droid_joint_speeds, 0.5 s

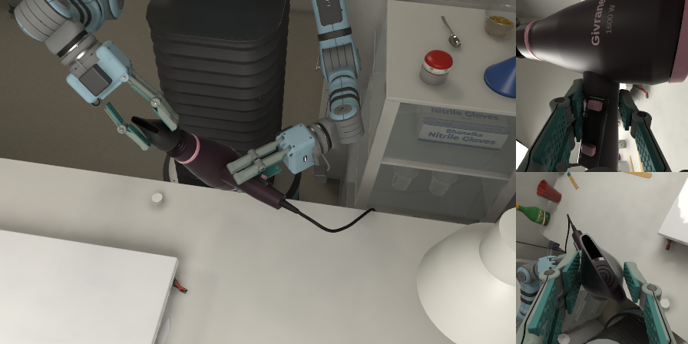R joints 79 -8 44 39 -99 1, 591 13 294, 20 67 -71, 43 -71 -56, 50. L joints 25 19 81 88 -60 -154, 558 151 152, 61 -78 -14, -11 9 -99, 35. Torso joints 271. Camera 1116 265 891, -61 -9 -79, -17 99 1

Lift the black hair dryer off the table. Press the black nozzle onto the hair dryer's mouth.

[0.00, 0.00, 0.00, 0.00, 0.00, 0.00, 0.66, 0.00, 0.00, 0.01, -0.01, 0.00, 0.01, 1.00, 0.000]
